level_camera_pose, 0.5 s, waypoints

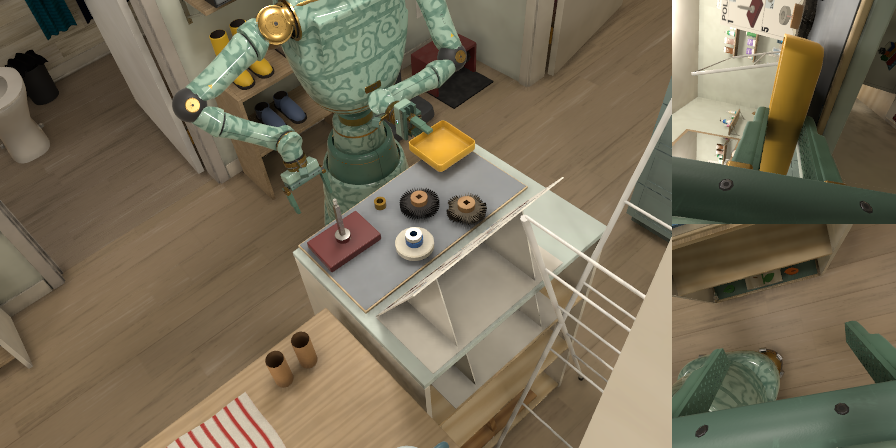R -279 1330 1233, 21 94 -28, -80 0 -60, 110. L 82 1167 1282, 59 0 -81, 0 100 0, 29. Base. Camera 2113, -12 76 64, 99 15 0
R430833558521594472420500440110 L520792571559500419500600500029 B500500500

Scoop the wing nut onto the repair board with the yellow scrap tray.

L543790592559500419500600500019
